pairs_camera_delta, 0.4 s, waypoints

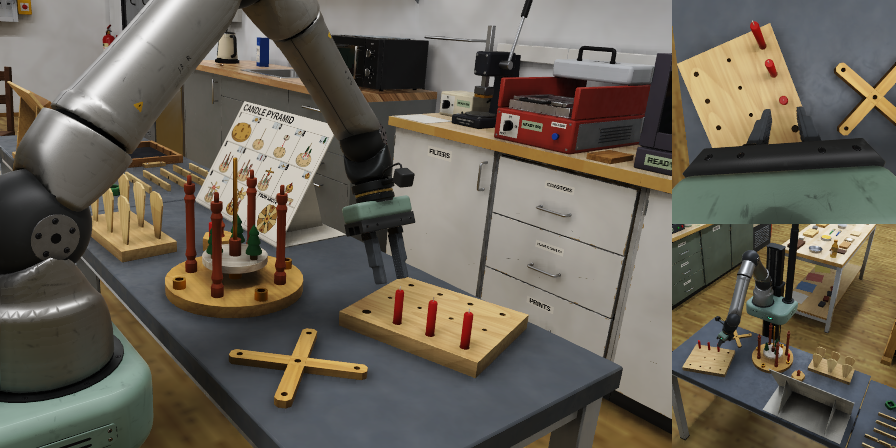R 89 81 1023, 20 98 -3, -80 15 -58, 36. Base. Camera 494, 5 -95 -31

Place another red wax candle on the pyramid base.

position x=+13 y=+50 z=-6 rotation rx=-0.5 ry=+0.2 rz=-0.4
